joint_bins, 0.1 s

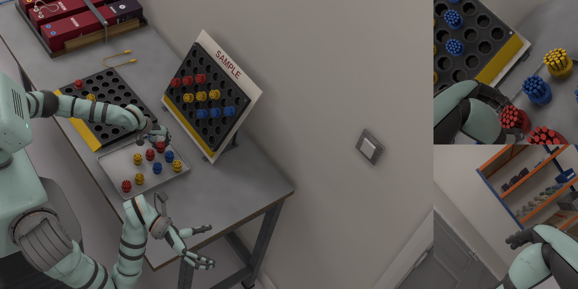R joints 23 17 5 144 82 123 -115, 386 -424 1234, 89 -45 -8, -46 -89 0, 81, tips 13 -10 103, 18 89 104, 3 90 105. L joints 40 34 -43 77 44 -60 56, 583 187 837, 4 -7 -100, -100 9 -4, 24, tips 13 -21 105, 21 -59 106, 6 -57 105. Torso joints 318. Base. Camera -73 -952 2491, 40 49 -78, 85 -52 11

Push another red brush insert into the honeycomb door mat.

128 128 128 128 128 128 128 255 128 128 128 128 128 128 128 128 128 128 128 128 128 128 128 128 91 128 128 128 128 128 128 128 127 128 128 128 128 128
